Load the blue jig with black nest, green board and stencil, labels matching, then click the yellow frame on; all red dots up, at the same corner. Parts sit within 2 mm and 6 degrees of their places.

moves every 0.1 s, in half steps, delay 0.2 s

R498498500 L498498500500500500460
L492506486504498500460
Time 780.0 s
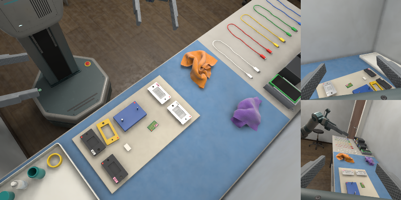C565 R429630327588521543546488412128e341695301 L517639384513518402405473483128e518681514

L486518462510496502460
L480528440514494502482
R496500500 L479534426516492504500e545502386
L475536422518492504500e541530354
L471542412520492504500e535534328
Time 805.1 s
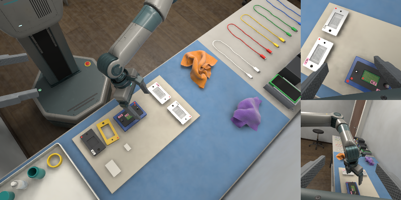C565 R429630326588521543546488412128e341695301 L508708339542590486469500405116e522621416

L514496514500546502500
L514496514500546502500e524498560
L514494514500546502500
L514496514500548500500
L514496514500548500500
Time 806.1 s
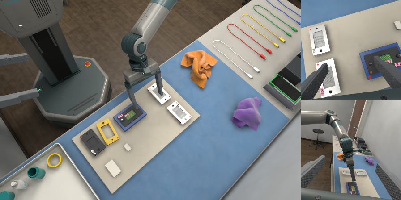C565 R429630327588521543546488412128e341695301 L514707345523590463415500447116e532622442

L510496516500548500500
L510496516500548500500
L510498516500548502500
L512498516500548502500
L512498518500546500500
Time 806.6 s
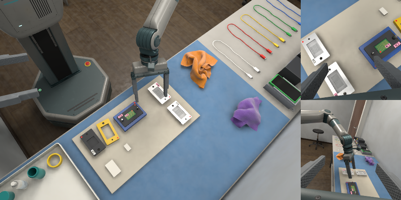C565 R429630327588521543546488412128e341695301 L516706348509590458402500480116e535623454

L510498518500546500500
L510498518500548500500
L510498518500548500500e502510514
L510498520500548500500e502512512
L510498520500548498500
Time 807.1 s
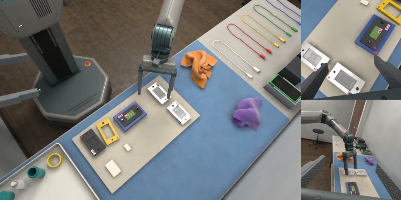C565 R429630327588521543546488412128e341695301 L519707351493590458401499515116e536626462

L510500520500548498500
L512500520500548500500
L512502520500548500500
L512502522500548500500
L510504522500546498500
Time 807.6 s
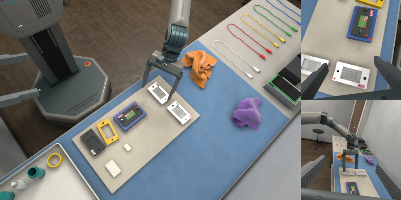C565 R429630327588521543546488412128e341695301 L522707355479590463412500548116e536629464

L510508520500542498500
L508510516500536500500
L504508512502524500500
hold
L498500502
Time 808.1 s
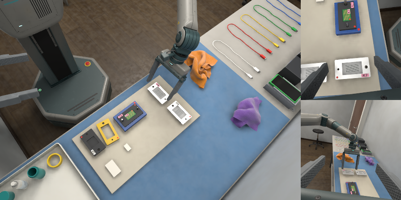C565 R429630327588521543546488412128e341695301 L524709359469590471431500573116e537633463

hold
hold
hold
L498516500
L498534500
L498544500
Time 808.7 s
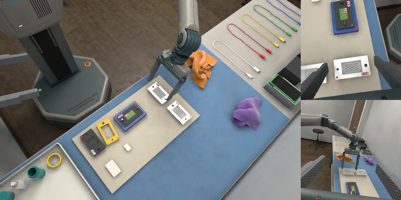C565 R429630327588521543546488412128e341695301 L525709360468591472434499575116e537634462

L500540500e500516490
L500532500e500512490
L498522502e500508490
hold
hold
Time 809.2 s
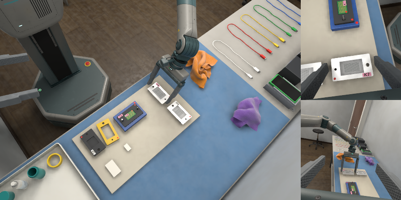C565 R429630327588521543546488412128e341695301 L525717359468591473434499575116e537637461

hold
hold
L498498500498500500485
hold
hold
hold
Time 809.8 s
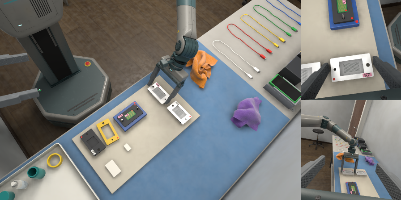C565 R429630327588521543546488412128e341695301 L525718359468591472434500575103e537637461

L496492498500494500500
L490478492500486500500
L482468482500476500500
L474466474500464500500
L468470468500458500500
L466476468500454500500
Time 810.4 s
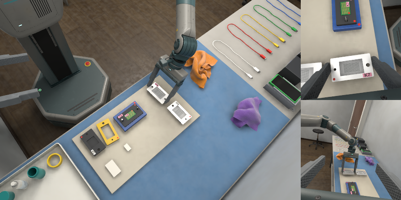C565 R429630327588521543546488412128e341695301 L523716358470590470429500570103e537636461

L468480468500454500500e496470482
L468482468500454500500e494464474
L468482468500454500500e494468472
L468484468500454500500e492468462
L468486468500452500500e492472460
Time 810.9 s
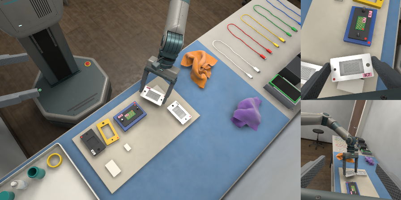C565 R429630327588521543546488412128e341695301 L517712351481591462410500544103e536630459

L468488470500452500500e490472454
L468488468498452500500
L468490470500452500500
L468490470500452500500
L468488470500452500500
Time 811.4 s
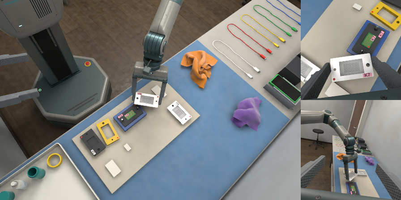C565 R429630327588521543546488412128e341695301 L511709344496591458401500510103e534623451

L468490472498454500500
L468492472498454500500
L468494474500454500500e477488428
L468496472500452500500e471486420
L468496472500452500500
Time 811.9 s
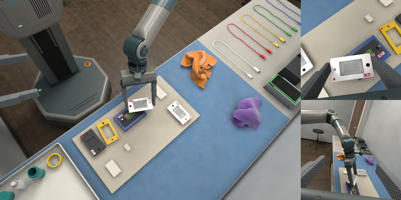C565 R429630327588521543546488412128e341695301 L504707338510591459403500476103e531620439

L468498474500452500500
L470502476500456500500
L474506480500462500500
L480508486500472498500
L488504492500484498500
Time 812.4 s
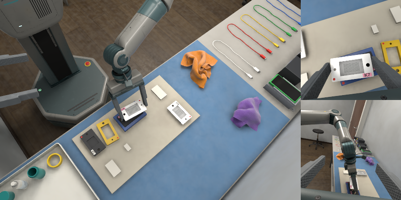C565 R429630326588521543546488412128e341695301 L497707332523591465417500444103e525618423

L494502498
hold
hold
hold
hold
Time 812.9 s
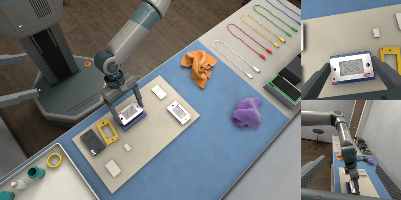C565 R429630326588521543546488412128e341695301 L495709329529591469425501434103e521618416

hold
L500498504
L502498504
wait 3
L500502502
L500506502
L500510504500500502500
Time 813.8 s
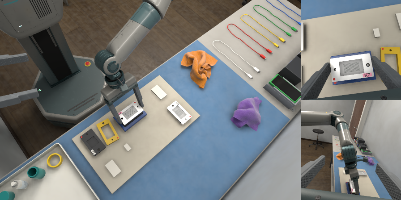C565 R429630326588521543546488412128e341695301 L495709330528591469425501434103e521619417

L498514502
L500518502
L500524502
L500522502e498510492
L500516502e496508490
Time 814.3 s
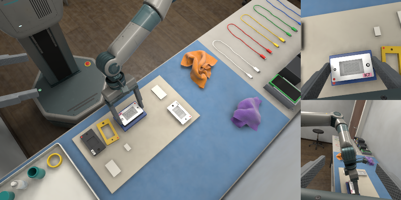C565 R429630326588521543546488412128e341695301 L495712330528591469425500434103e522620417

hold
hold
hold
R500498502 L500504504500500500512
hold
hold
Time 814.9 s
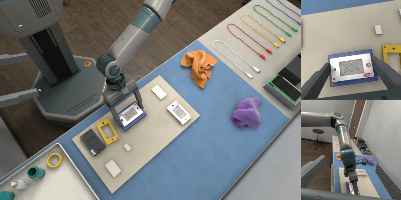C565 R429630327588521543546488412128e341695301 L495714329528591469425500434103e522622416

L498498502
L498492502
L496476500500504500500
L494462496500512500500
L486458490498526500500
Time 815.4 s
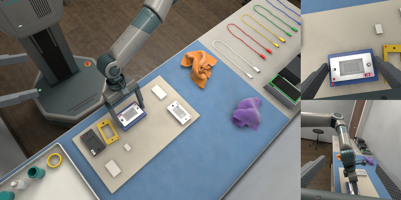C565 R429630326588521543546488412128e341695301 L495715330528591469425500434115e522622416

L480466486498538500500
L476476482498544500500
L476484482500548500500e504494510
L474488482500548500500e504494510
L476490482498548500500
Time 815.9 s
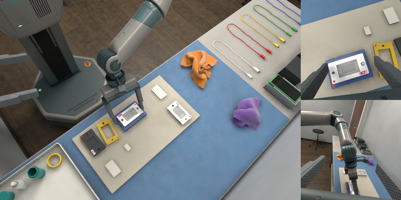C565 R429630327588521543546488412128e341695301 L492708327521591463414500449115e523619419

L474492482498548500500
L474492482498548500500
L474494484500550500500
L474494484500550502500
L474494484498548502500
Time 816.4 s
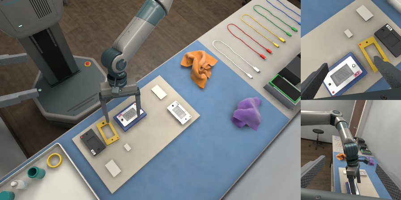C565 R429630326588521543546488412128e341695301 L487706323507590458401500483115e524618421

L472496484498548502500
L474498486498548500500e498516490
L474498486498550500500
L474498486498548500500
L474498486498548500500
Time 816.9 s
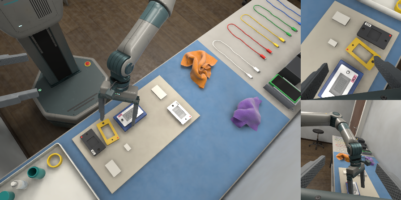C565 R429630326588521543546488412128e341695301 L482706319491590458402499519115e524621421

L474498486500548500500
L474500488500550500500
L474502488500550500500
L474502488498550500500
L474504488498548500500
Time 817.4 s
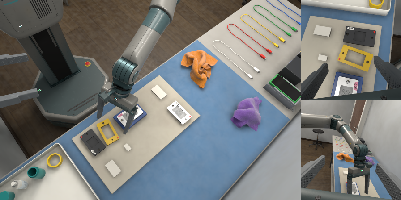C565 R429630326588521543546488412128e341695301 L476706316477590464415499552115e523626417

L476506490498546500500
L478510490498542500500
L482512492498536500500
L488510496500524500500
L494504500
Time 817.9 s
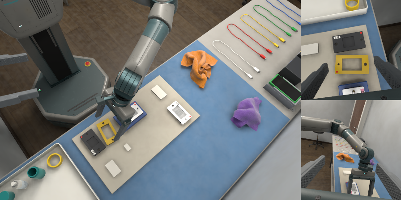C565 R429630326588521543546488412128e341695301 L471707313466590473438500579115e521634411

hold
hold
hold
L500520502
L500542502
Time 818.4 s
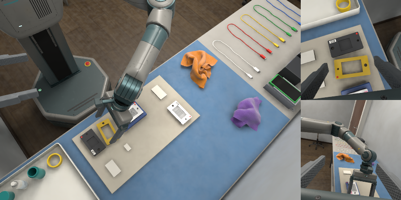C565 R429630326588521543546488412128e341695301 L469709312463590477447500585115e519636409

L500558502e498534494
L500554502e496530494
L500540502e496522494
L500526502
hold
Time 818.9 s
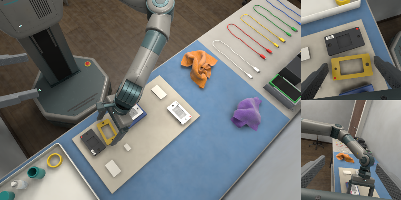C565 R429630326588521543546488412128e341695301 L470718312463590477447499585115e519640408

hold
hold
hold
L500498504500500500480
hold
L500498502
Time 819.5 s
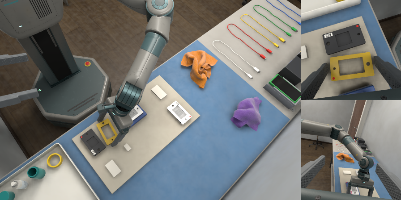C565 R429630326588521543546488412128e341695301 L470720312463590477447500585115e519642408

hold
L500486502
L500466502
L504450504498490500490
L510448508498476500500
L516458512498464500500
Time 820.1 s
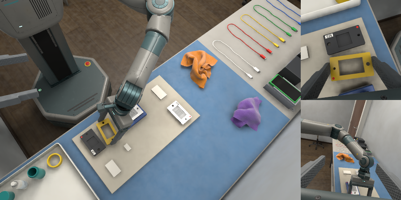C565 R429630326588521543546488412128e341695301 L470718312463590477446499584103e519641408

L520470516500458502500
L522478516500456502500
L522482516500454500500
L522484516500454500500
L522486516500454500500e506458520
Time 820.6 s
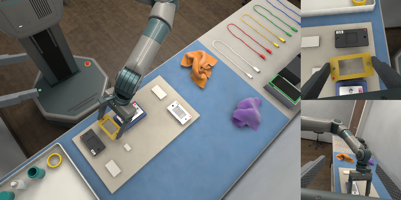C565 R429630326588521543546488412128e341695301 L474711314470590467426500567103e522633414

L522488516500454500500e504462516
L522488516500454500500e500464510
L522490518502454500500
L524490518500454500500
L524490518500454500500
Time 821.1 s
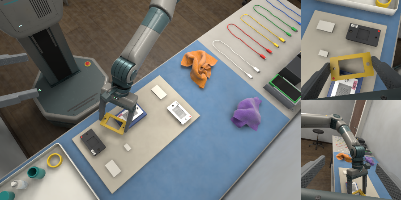C565 R429630326588521543546488412128e341695301 L478708317483590459408500538103e524625419

L524492520500454500500
L522492520500454500500
L522492520500454500500
L522494518500454500500e494486494
L524496520500454500500e494488494
